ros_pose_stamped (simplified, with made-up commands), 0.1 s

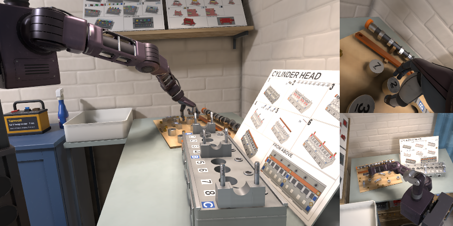R 660 -182 36, 0 0 -100, 70 -71 0, 45, tips 12 11 105, 20 68 105, 6 68 105, -8 34 55, -18 33 50. Base. Camera -203 -811 294, 74 64 -21, 65 -76 -5
pose: {position: {x: 0.6595, y: -0.1825, z: 0.0365}, orientation: {x: -0.925, y: -0.380, z: 0.000, w: 0.002}}
gripper: {position: 0.0449}
thumb: {thumb_x: 0.0123, thumb_y: 0.0106, thumb_z: 0.1045}
index: {index_x: 0.0199, index_y: 0.0680, index_z: 0.1052}
middle: {middle_x: 0.0057, middle_y: 0.0683, middle_z: 0.1050}
ring: {ring_x: -0.0080, ring_y: 0.0340, ring_z: 0.0551}
little: {little_x: -0.0179, little_y: 0.0330, little_z: 0.0497}
base: {forward: 0.0000, left: 0.0000, turn_left: 0.000}

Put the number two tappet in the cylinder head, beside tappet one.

pose: {position: {x: 0.6595, y: -0.1826, z: 0.0365}, orientation: {x: -0.925, y: -0.380, z: 0.000, w: 0.002}}
gripper: {position: 0.0390}
thumb: {thumb_x: 0.0123, thumb_y: 0.0156, thumb_z: 0.1045}
index: {index_x: 0.0199, index_y: 0.0630, index_z: 0.1052}
middle: {middle_x: 0.0057, middle_y: 0.0633, middle_z: 0.1050}
ring: {ring_x: -0.0080, ring_y: 0.0342, ring_z: 0.0547}
little: {little_x: -0.0175, little_y: 0.0330, little_z: 0.0490}
